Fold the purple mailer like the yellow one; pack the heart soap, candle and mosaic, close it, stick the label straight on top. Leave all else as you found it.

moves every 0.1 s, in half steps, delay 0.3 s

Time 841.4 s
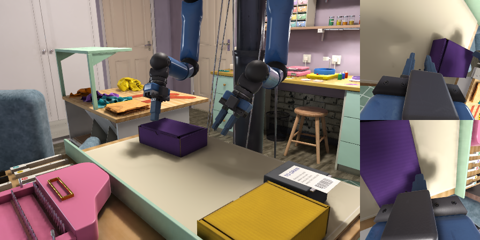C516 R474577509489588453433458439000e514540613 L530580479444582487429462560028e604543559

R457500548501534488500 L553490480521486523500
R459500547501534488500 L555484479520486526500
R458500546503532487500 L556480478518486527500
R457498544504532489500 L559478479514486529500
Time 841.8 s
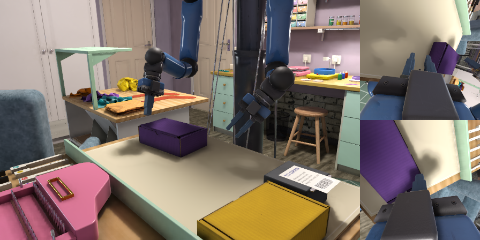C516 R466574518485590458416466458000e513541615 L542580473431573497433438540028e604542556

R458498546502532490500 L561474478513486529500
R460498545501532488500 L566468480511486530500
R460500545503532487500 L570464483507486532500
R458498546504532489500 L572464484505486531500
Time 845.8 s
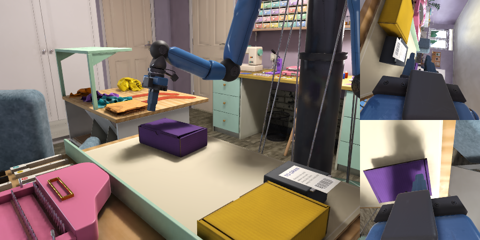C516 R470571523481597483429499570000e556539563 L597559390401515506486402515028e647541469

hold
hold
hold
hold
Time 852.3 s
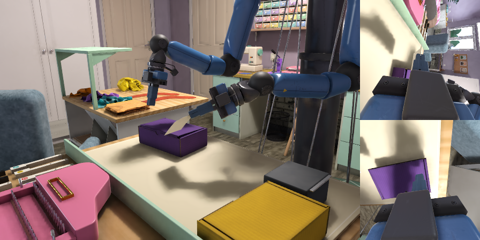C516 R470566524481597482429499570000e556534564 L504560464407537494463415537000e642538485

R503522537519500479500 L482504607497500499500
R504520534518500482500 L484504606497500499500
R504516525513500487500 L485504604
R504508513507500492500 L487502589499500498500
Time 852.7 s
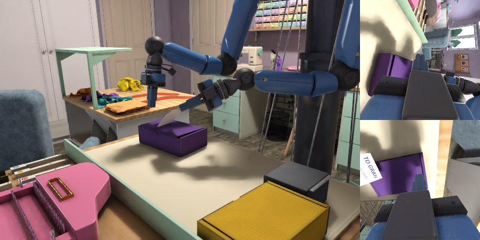C516 R470569528491599492429500570000e553532563 L498560486408538492462415538000e636537486

R503502505 L490502570
L496502538
R503500501 L500502513
L504502503500500500500
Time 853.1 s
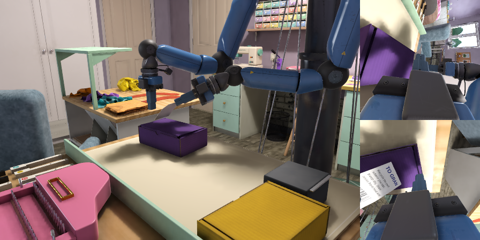C516 R470572533500600500429500570000e548531561 L494560507408538491462416539000e629536490

hold
hold
L507520505498498501500
L512536505496496504500
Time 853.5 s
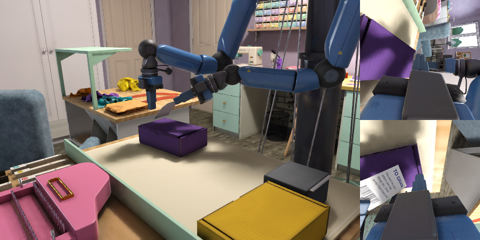C516 R470572533500600500429500570000e548531561 L494560510408538491461416538000e627536492

L514540502496498504500
L514536497496498502500
L514532493
R504502500 L513530491
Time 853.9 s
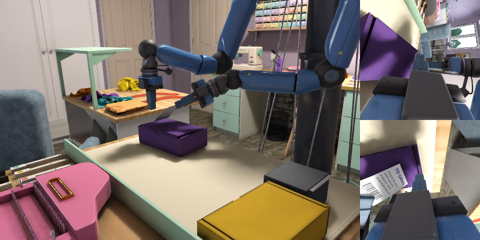C516 R470572533500600500429500570000e548531561 L495564510408537489462416539000e627536492

R516508487 L513530489
R531516473500498500500 L513528491
R543522461 L514530493
R549526455 L513528494
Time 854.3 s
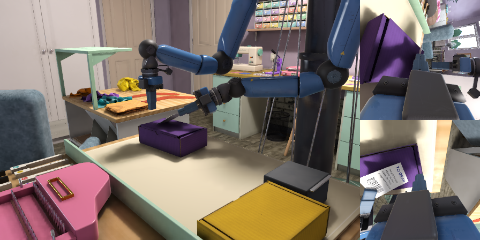C516 R471572532500600500429500570000e548531561 L497572508407536488463416540000e629536491

R540524464 L507518496
R529524477
R516526487
R509528496
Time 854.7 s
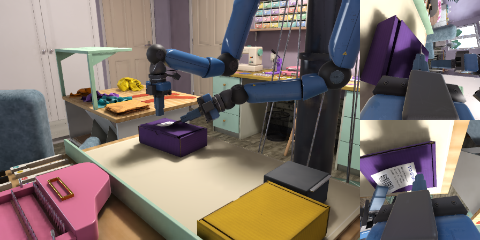C516 R480577523500600500428500570000e553532560 L500577506407536488462416540000e631537490

R504528500
R501526502 L502502504501500502512
R501516502
hold
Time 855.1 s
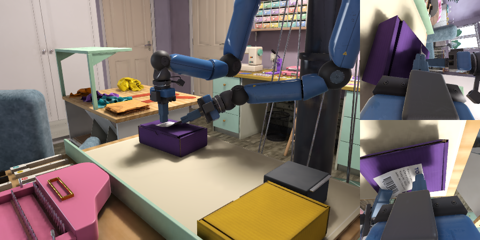C516 R482582520500600500428500570000e556533560 L499578506407536488462416540000e631537490

hold
hold
hold
R502512504 L503502501
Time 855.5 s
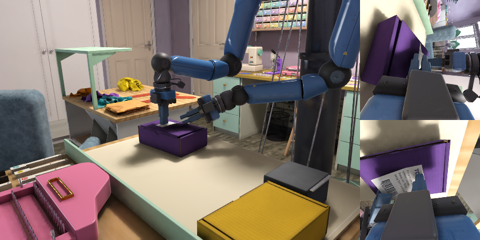C516 R482584520500600500428500570000e557533560 L499577506407535488463416540012e630536490

R502502504 L519494502
R504494500 L537488502
R516492487 L547482501
R528494479 L554476495
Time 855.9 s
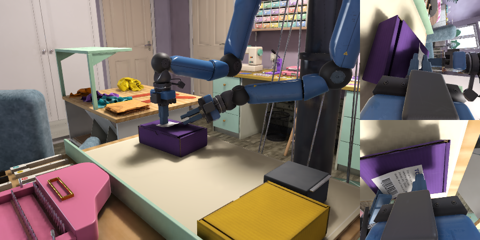C516 R482584520500600499428500570000e557533560 L500577506407535488463416540012e631537490

R525504483 L561470483
R513514494 L565468469498500501540
R504516500 L568468461498500501540
R503514501 L566472458500500500540
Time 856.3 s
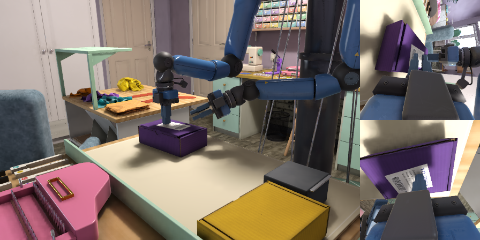C516 R486583517500600500428500570000e558534560 L511572504407535488463416540012e641538487

R503504501 L555480463500500500540
R504494500 L540486473500500500540
R514492488 L522496487500500500540
R527496478 L509502500500500500540
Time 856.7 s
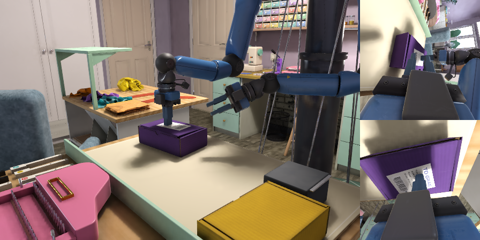C516 R487584517499600500428500570000e559534560 L525565495407535488463416540031e658537482

R523506484 L504502507498500501540
R513514494 L504502507498498501529
R504516500
R503514501
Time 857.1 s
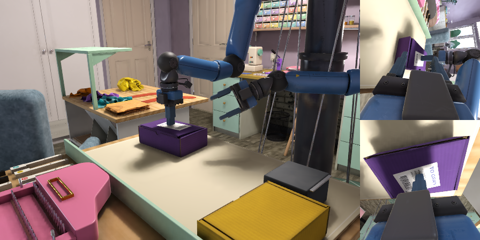C516 R490583513500600500428500570000e560534559 L529563491407535489463416540072e664535480

R503504501
R504494500
R516492487
R527496478
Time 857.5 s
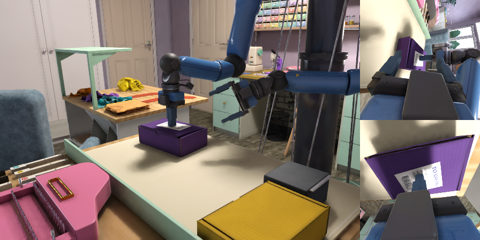C516 R490584513499600500428500570000e560534559 L529563492407535488463416540094e664535480

R523506484
R513512494
R504516500
R503514501
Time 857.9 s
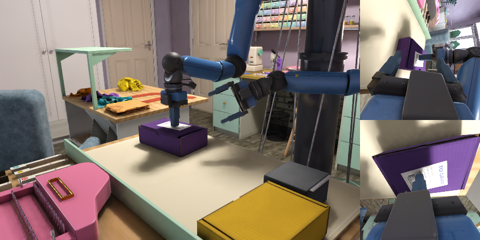C516 R493583510500600500428500570000e561534559 L529563492407535488463416540094e664535480

R503504501
R504494500
R516492487
R527496478
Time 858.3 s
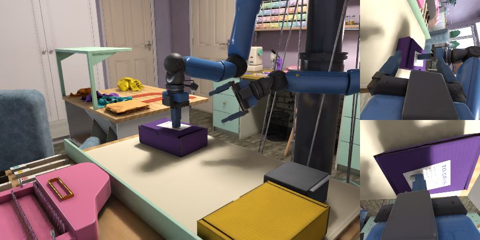C516 R494584509499600500428500570000e562534559 L529563492407535488463416540094e664535480

R525506483
R513514496
R504516500
hold
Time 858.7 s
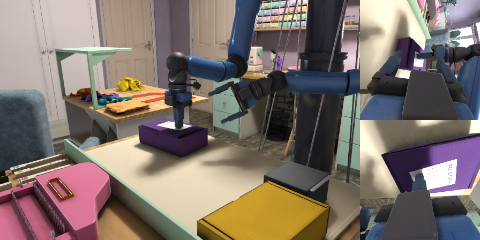C516 R498583505500600500428500570000e563535558 L529563492407535488463416540094e664535480

R502488504
R501458511498498501540
R495434534492500506540
R494428559487500511540
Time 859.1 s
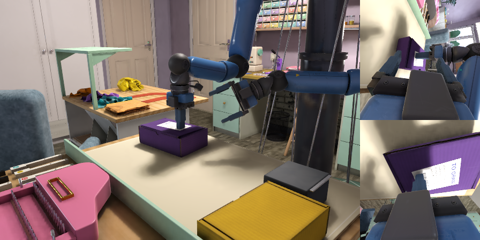C516 R499584505500600500428500570000e563535558 L529563492407535488463416540094e664535480

R494438564488500513540
R494454555492500511540
R496478531494500505540
R498496510498500501540
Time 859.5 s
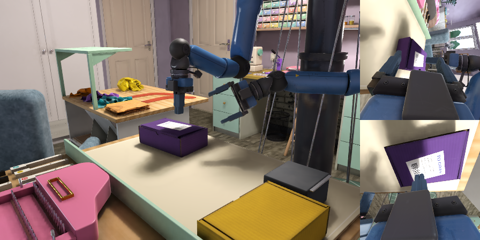C516 R497570513494600493428500569008e566536562 L529563491407535488463416540094e664535480

R501502502500500500540
R501502502500500500536
hold
hold
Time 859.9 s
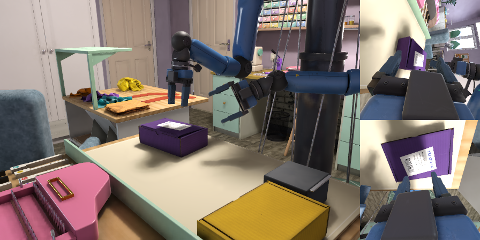C516 R496565518491599490428500569065e569537566 L529563492407535488463416540094e664535480

hold
hold
hold
hold
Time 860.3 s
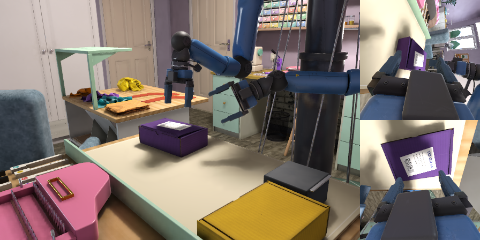C516 R496565519491599490428501569094e569537566 L529563492407535488463416540094e664535480

hold
R503502501
hold
hold
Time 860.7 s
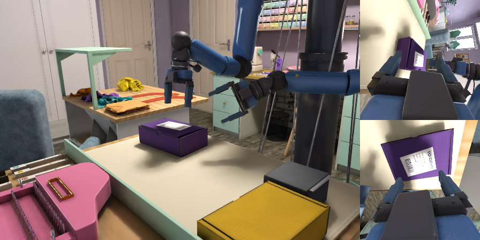C516 R496565519491599490428500569094e569537566 L529563492407535488463416540094e664535480

hold
hold
hold
hold
